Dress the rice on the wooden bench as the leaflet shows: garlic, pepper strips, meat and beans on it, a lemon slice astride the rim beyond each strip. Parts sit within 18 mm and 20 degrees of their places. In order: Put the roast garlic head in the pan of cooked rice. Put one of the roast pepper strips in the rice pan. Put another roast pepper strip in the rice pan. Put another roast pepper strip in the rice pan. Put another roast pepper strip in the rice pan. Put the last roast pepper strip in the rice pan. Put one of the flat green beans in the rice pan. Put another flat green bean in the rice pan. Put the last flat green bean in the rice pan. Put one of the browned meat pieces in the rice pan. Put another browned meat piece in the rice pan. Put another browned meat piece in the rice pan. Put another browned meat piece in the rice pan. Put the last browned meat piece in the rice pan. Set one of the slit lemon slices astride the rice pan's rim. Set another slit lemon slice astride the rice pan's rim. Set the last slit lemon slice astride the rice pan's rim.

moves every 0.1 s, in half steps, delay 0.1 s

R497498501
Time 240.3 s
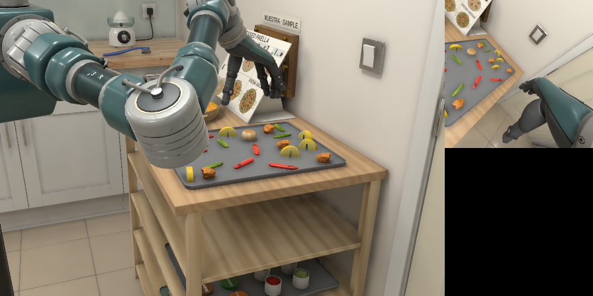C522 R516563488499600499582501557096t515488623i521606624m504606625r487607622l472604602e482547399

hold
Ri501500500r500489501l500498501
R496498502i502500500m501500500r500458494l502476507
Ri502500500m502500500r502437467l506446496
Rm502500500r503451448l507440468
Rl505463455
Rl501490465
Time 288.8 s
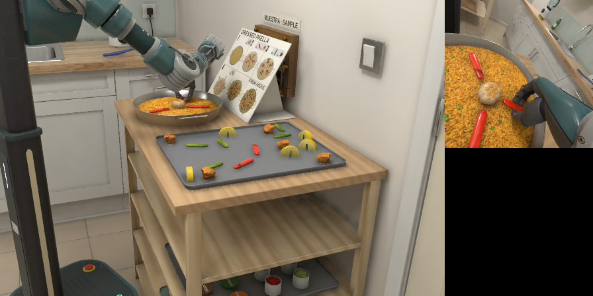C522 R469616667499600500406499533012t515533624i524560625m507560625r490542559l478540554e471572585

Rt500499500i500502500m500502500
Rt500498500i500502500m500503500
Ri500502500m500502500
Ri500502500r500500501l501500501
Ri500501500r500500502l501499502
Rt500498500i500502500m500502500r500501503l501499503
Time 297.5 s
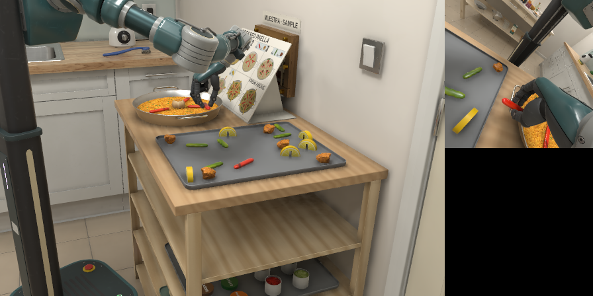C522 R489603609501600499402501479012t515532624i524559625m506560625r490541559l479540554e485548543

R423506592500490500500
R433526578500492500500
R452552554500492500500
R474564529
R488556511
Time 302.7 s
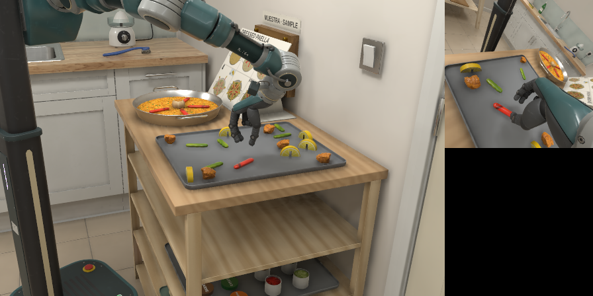C522 R518606535500600499426501567026t515526624i523567625m506568625r490540566l479539559e471517506

R496544499500502500500
R494562501
R496562499t500501500
R496550499t501506499i500498499m500498499r500500499
R496532499t500502500i500498500m500498500r500500501
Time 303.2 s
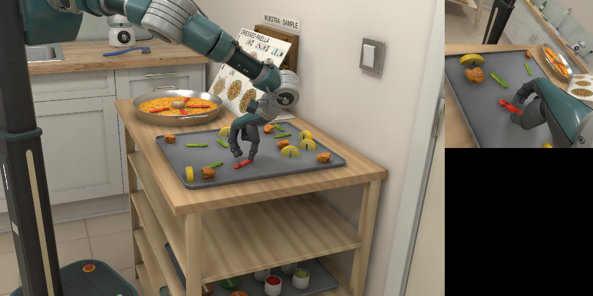C522 R518618535499600499426500567026t515527624i523567625m506568625r490540566l479539559e473524509

R496514501t500504500m500498500r500501500
Rt500504499i500498500m500498500r500501497l500500498
Rt500498500i501500500m500499500r501500500l500500501
Rt500501500i500498500m500498500r500500501l500500501
Rt500502500i500496500m500496500
Rt500503500m500495500
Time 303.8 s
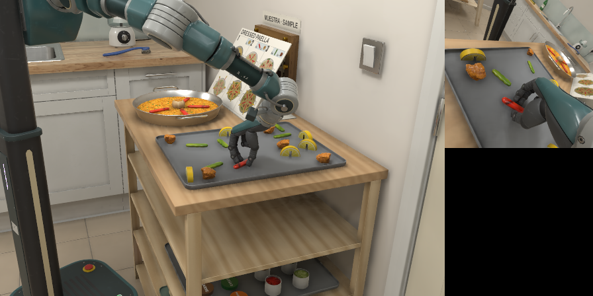C522 R518621535500600499426500567020t515530624i524565625m506565625r490540565l479539559e473528510

Rt500503500i500496500m500496500
Ri500499500m500500499l500500499
Rt500505499i500499499m500500499r500500497l500500497
hold
Rt501505498i499497499m500496499r500500497l501500497
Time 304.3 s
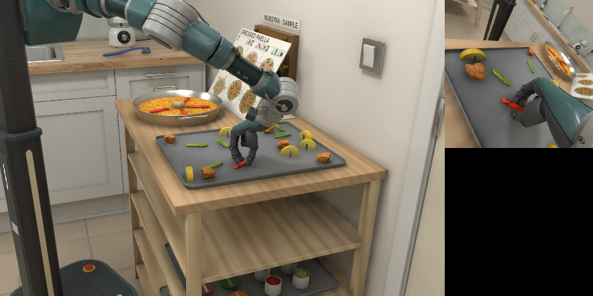C522 R518621535500600499426501567014t515533624i524561625m506562625r490540565l478539559e473528510

Rt501504499r500500497l501501498
Rl501501498
Rt500505499m500498500r500501498l500501498
Ri500498500r500501498
R496488499
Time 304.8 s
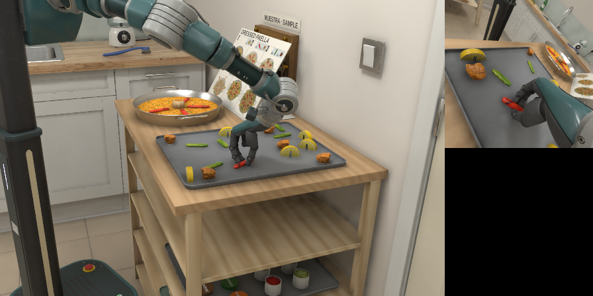C522 R518621535500600499426501567012t515533624i523561625m506560625r490541561l479540555e473528510

R496472499
R493446507500494500500
R485424524500484500500
R471424551500474500500
R455446577500466500500
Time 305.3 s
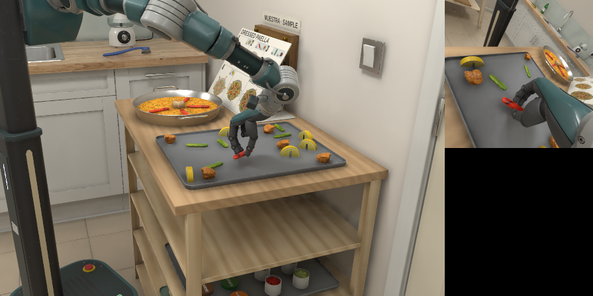C522 R517612536500600499423500564012t515534624i524561625m507561625r490541559l478541554e472521508

R444472597502462500500
R439486605502462500500
R439492607500462500500
R439494607500462500500
R439496607500460500500e523552535
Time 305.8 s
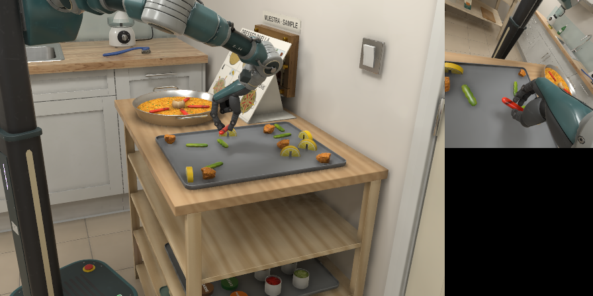C522 R504604559500600499407501537012t515534624i524561625m507561625r490541559l478541554e473521508

R439496607502460500500e526560546
R439494607502462500500e527564554
R437496606500462502500e528568564
R439496607500462500500
R439496607500460500500
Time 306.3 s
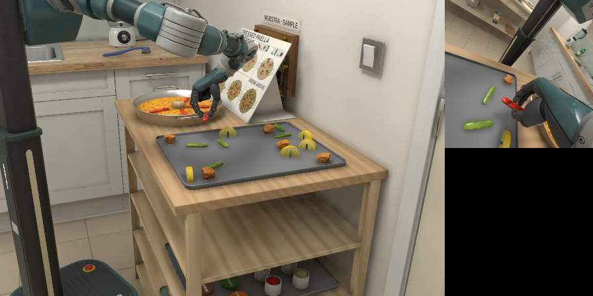C522 R490603586500600500400500504012t515534624i524561625m507561625r490541559l478541554e479536520

R439498605500462500500
R439498607500462500500
R439498607502462500500e519540614
R437498606502460500500e524512620
R437498604500460500500e523496624
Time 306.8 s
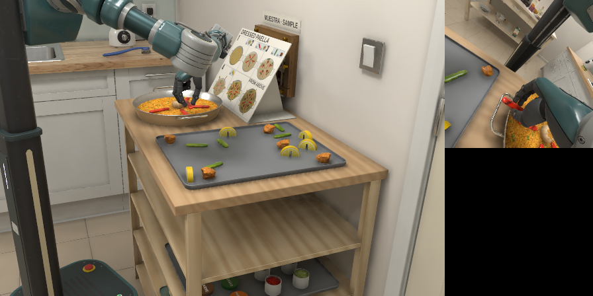C522 R475603612500600500405500470012t515534624i524561625m507561625r490541559l478541554e484551545

R439500607500462500500e518486632
R439500607500462500500e510478635
R439498607502462500500e499470637
R437502604500462500500e485474637
R437508604500462500500e471476637
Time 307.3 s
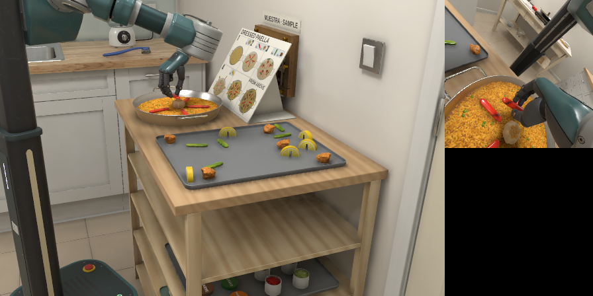C522 R460603639500600500420500440012t515534624i524561625m507561625r490541559l478541554e488547579

R445526591502464500500e461486622
R461548567502468500500e457504593
R477560537502476500500e462520557
R490554515e476520527
R495534503e489514509
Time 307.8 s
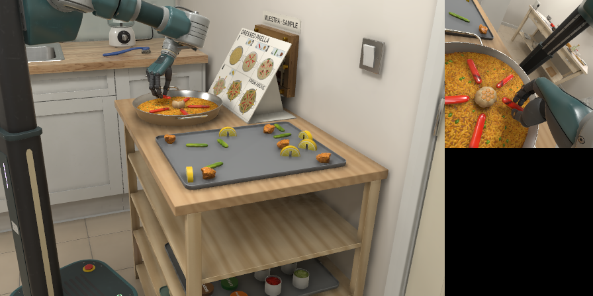C522 R449612659500600500441500420012t515534624i524561625m507561625r490541559l478541554e479546605

R498516500
Rt500502499i500499499m500498499
R496500499t499500500i500499500m500499500
Rt500499500i500501500m500501500
R496498497t500499500i500502500m500502500
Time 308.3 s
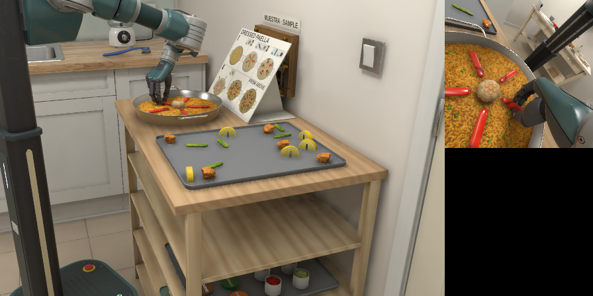C522 R449616659500600500442500419013t515533624i524561625m507561625r490541559l478541554e477548606

Rt500498500i500503500m500503500
Rt500497500i500503500m500503500
R498500500m500503500r500500502l500500501
Rr500499504l500500502
Rt500499500r500499505l500500503
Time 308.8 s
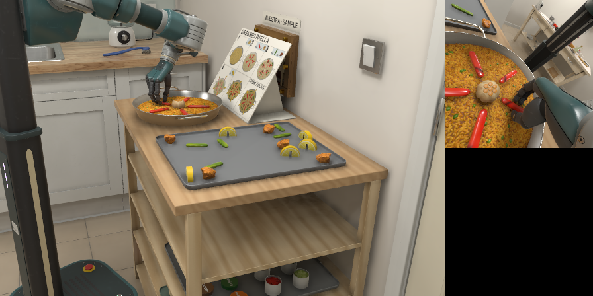C522 R449616659500600501442500419020t515530624i524565625m507565626r490541560l478541554e478548606

Rr500499503l500500502
Rr500500502l500500502
Rr500500502
hold
R498496500l500499501
R498480500l501498502
R498460498t500497500i500502500m500501500
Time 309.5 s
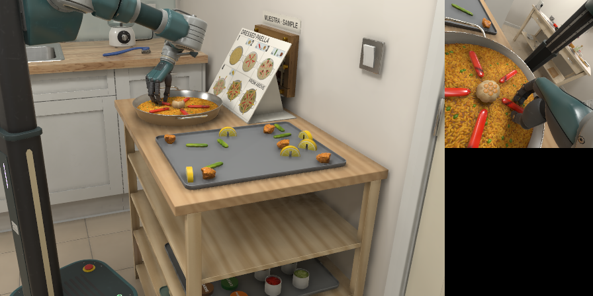C522 R449616659500600500442500419021t515529624i524565625m507566626r490540566l478540558e478548606

R509440481500506498500
R524434459500510500500i500502500
R542454431500514500500
R552480412498516500500e541486405
R558498401498518500500e537488394
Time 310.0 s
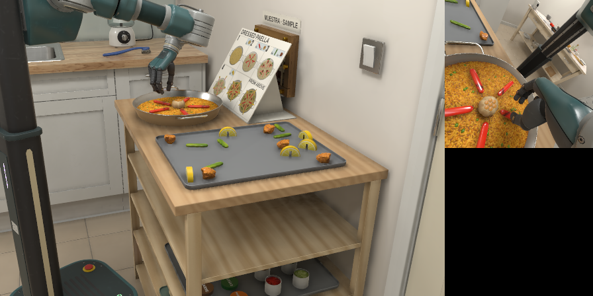C522 R454604652500600501437501422026t515526624i524567625m507567626r490540566l479539560e485543596

R560502401500518500500e531484391
R560504401500518500500
R560502401498518500500
R558502403498518500500
R558504403498518500500
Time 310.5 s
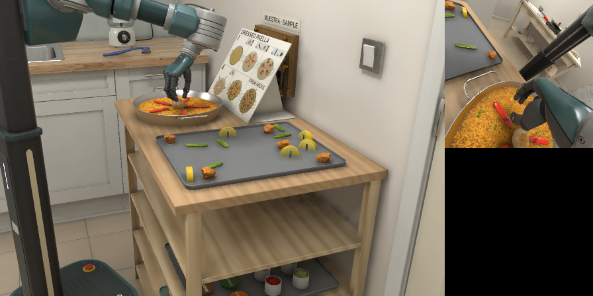C522 R469604627500600500426501433026t515526624i524567625m507567626r490540566l479539560e492539569

R560504401500518500500
R560502401500518500500e491474406
R560502401500516500500e488470414
R560502401498516500500e484474423
R560502401498518500500e480476425
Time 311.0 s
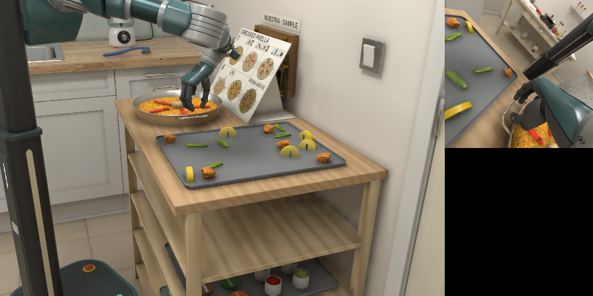C522 R486605600500600501416500446026t515526624i524567625m507567626r490540566l479539560e489532540

R558502401498518500500e479476433
R555502407500516500500
R550502412500516500500
R542502431500512500500
R529500449498510500500
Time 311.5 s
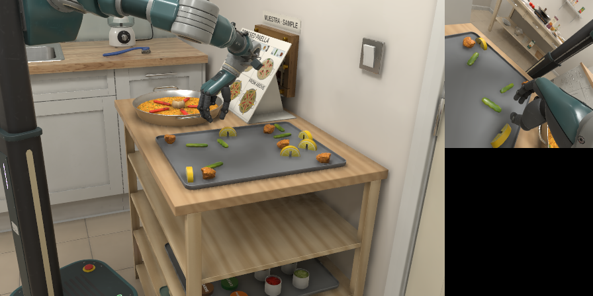C522 R501606576499600500408500460026t515526624i524567625m507567626r490540566l479539560e484527526

R514500474
R503498490
hold
R498498502500500498500
hold
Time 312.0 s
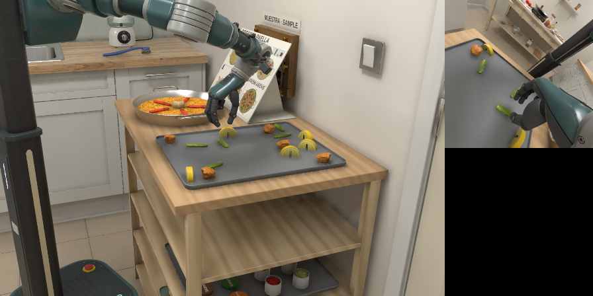C522 R504606571499600499407499462026t515526624i524567625m507567626r490540566l479539560e484527525

hold
hold
R496522499
R496544499
R496562499
R498560502t500502500i500498500m500499500
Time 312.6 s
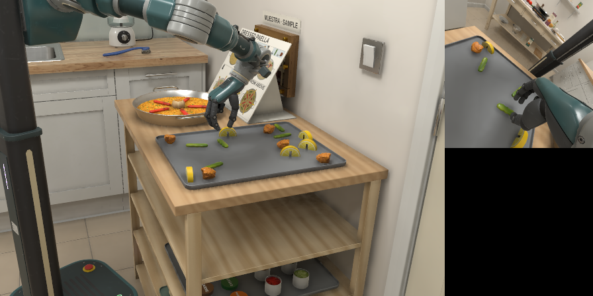C522 R504610571500600500407500462026t515526624i524567625m507567626r490540566l479539560e484528526

R496550499t501504499m500497499r500500499l500500499
R496532499t500502500m500499500r499500500l500501500
R496514499t500503500i500499500m500498500r500500499
Rt500500501m500501500r500501500
hold
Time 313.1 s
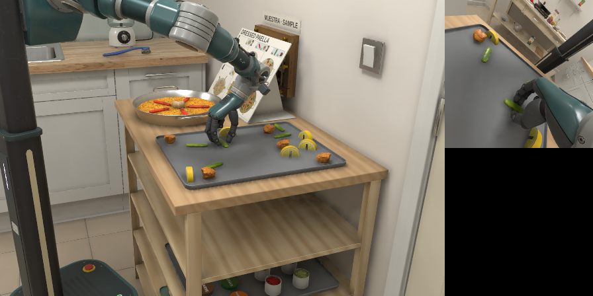C522 R504621572500600500407500462021t515529624i524565625m507565625r490540566l479539559e485533529

Rt500503500i500495500m500495500l500499500
R498500500t500505500m500495500
Rt500505500i500495500m500495500
Rt500503499i500499499m500499499
Rt500506498i500498499m499498499r500500497l501501498
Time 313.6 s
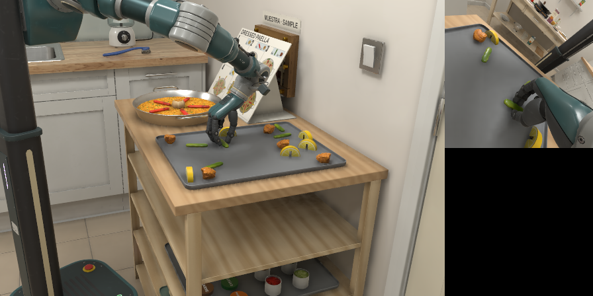C522 R504621571500600500407500462014t515532625i524561626m507561626r490541566l478539560e485533529

hold
Ri499497499m500497499r500500497l501500497
Rt501505499i499496499r500500497l500500498
Rl500500498
Rr500500497l500500498
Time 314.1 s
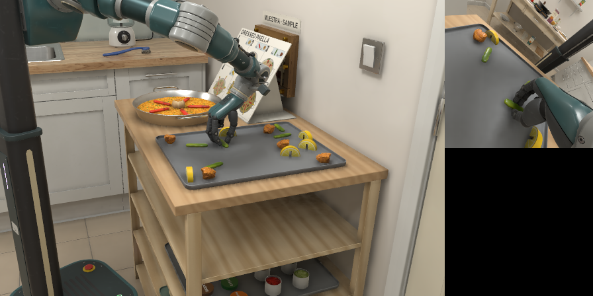C522 R504621571500600500407500462012t515533624i523560625m507561625r490541562l479539556e485533529

hold
R498496502i500497500r500501498l500501498
R498482502
R496462501
R489434509500502502500
R477418523499506504500
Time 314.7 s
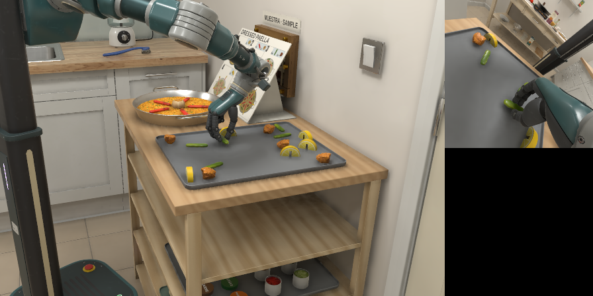C522 R504617572500600500407500462012t515533624i524560626m507560625r490542559l478540553e484532528

R457430551499510504500e504480501
R438456572499512506500
R426478587499510506500
R423488590499510508500
R421494590499512508500
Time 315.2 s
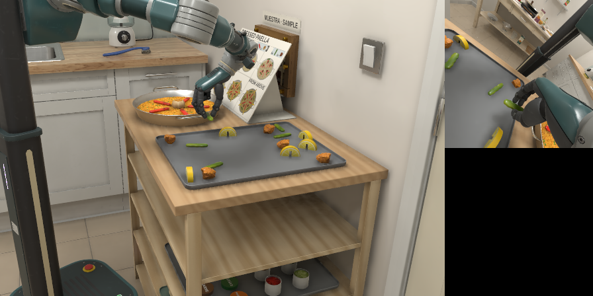C522 R491604587496600499405496470012t515533624i524560626m507560625r490542559l478540553e486529529

R421496588499512508500e516520547
R421498588499512506500e515518551
R421498590499512506500
R421498590499512506500
R421498590499512506500
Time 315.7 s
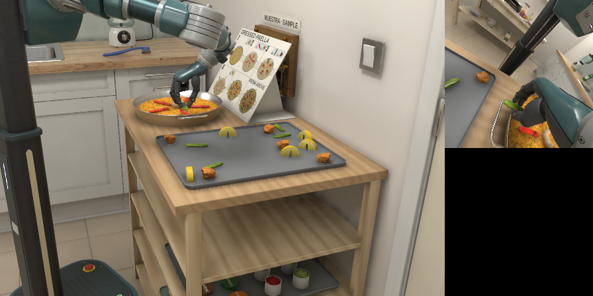C522 R470603611489599498402489481012t515533624i524560626m507560625r490542559l478540553e490536545

R421498588499512506500e507526566
R421500588501512508500e505524567
R421500588501512506500e500526571
R421500588499512506500e496528574
R421504588499512506500e492528576
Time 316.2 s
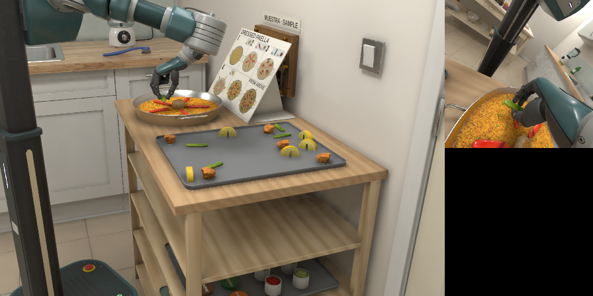C522 R452603631484599498402484490012t515533624i524560626m507560625r490542559l478540553e491541559

R424514582499512506500e488530573
R435536562501510506500
R450554540501508504500
R470556516
R483542506
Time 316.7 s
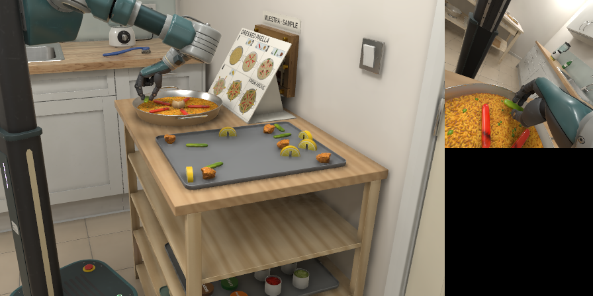C522 R436612648479598499402479499012t515533624i524560626m507560625r490542559l478540553e487551576

R494524499
R496508499500500500500t500504499m500499500
Rt500501500i500499500
R498498500t500499500i500501500m500501500
Rt500499500i500502500
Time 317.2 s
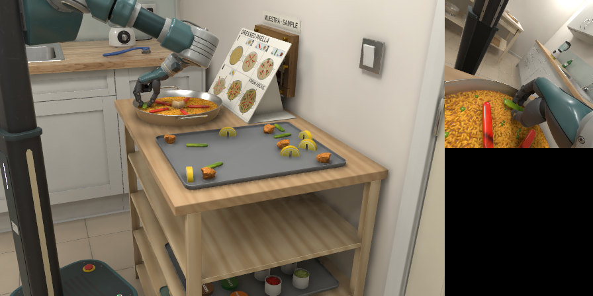C522 R436615648479598499402479499013t515532624i524560626m507561625r490542559l478540553e486553576

Rt500498500i500502500m500502500
R498500500t500498500i500503500m500503500
Ri500503500m500502500r500500501l500500501
Rr500500502l500499502
Rl500499504
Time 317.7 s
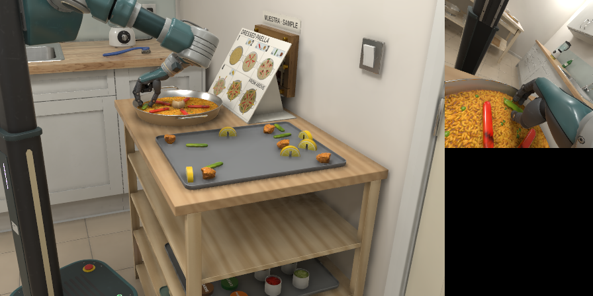C522 R436615647479598499402479499019t515530624i524564626m507564625r490541559l478540554e486553576

Rr500500502l501499504
Rr500500502l501500504
Rl500500502
Rr500500502l500500501
hold
R500488500r500500502
R504470501
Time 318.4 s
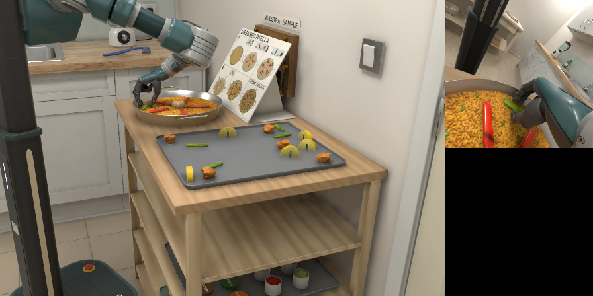C522 R436615647479598499402479499020t515530624i524565626m507564625r490541563l479539559e486553576

R514452488500504500500t500497500i500503499m500503500
R527442465498510498500r500499501e521460448
R541450435499516496500e522454414
R549470410499520496500e515456389
R551490396497522495500r500500501
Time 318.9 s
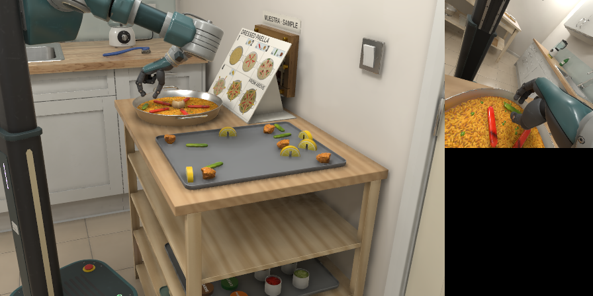C522 R441605641481598500402481505025t514527624i524567625m507567625r490541565l479539559e489546566

R549498392497522495500
R549502394497522494500
R549504394497522494500
R551502394497522495500
R551502392497522495500
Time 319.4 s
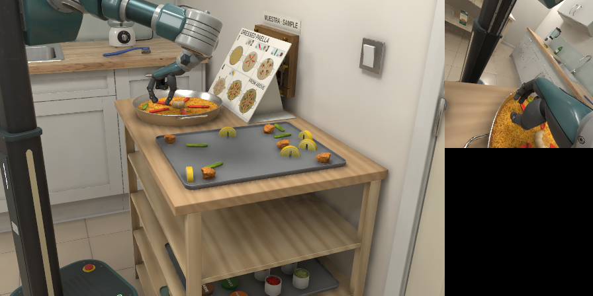C522 R456604612486599502404486526025t514527624i524568625m507567625r490541566l479539559e485534530

R551502392497522495500
R549502394497522494500
R551502394497522494500
R551502394497522494500
R551502394497522495500
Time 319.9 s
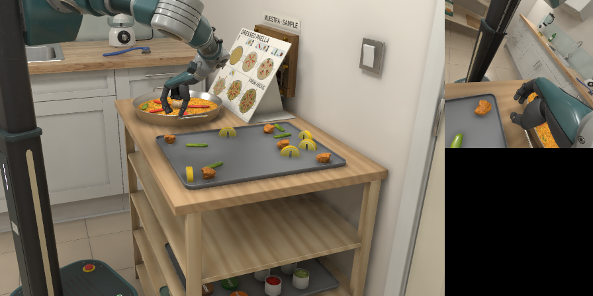C522 R468605588490599502410490542025t514527624i524568625m507567625r490541566l479539559e476523512

R549502392497522495500
R549502392497522495500
R549500394497522494500
R551500394497522494500e465472473
R549502394497522495500
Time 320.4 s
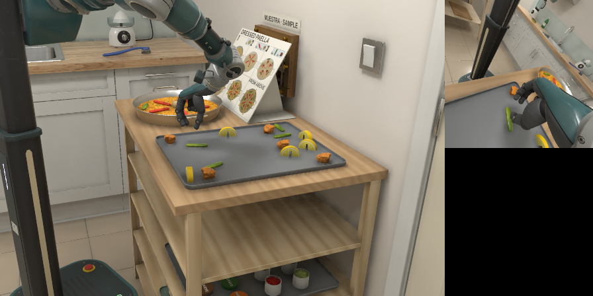C522 R482605561494600501420495559025t514527624i524568625m507567625r490541566l479539559e465510501

R548502398499522496500
R546502401497522495500
R542500415497518495500
R531500434497514495500
R518500458499508496500
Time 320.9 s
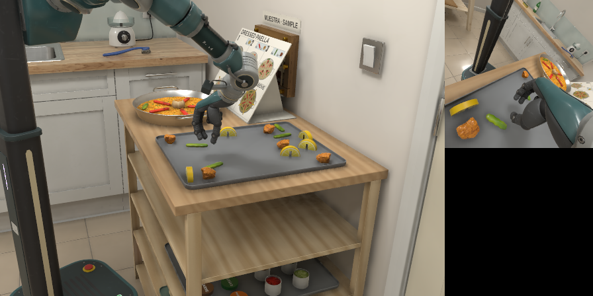C522 R495606534498600500433499574025t514527624i524568625m507567625r490541566l479539559e458505496

R507500481
hold
hold
hold
hold
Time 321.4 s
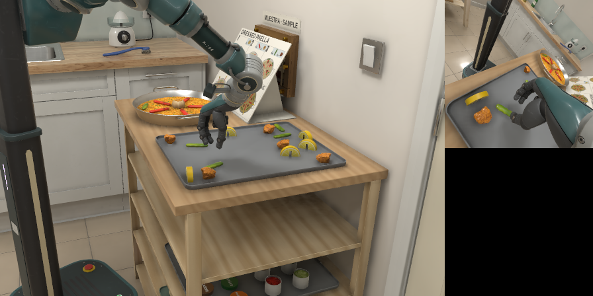C522 R497606530500600500435500576025t514527624i524568625m507567625r490541566l479539559e458505496

hold
R498498502
R497498504
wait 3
R500520502
R500544502500502502500
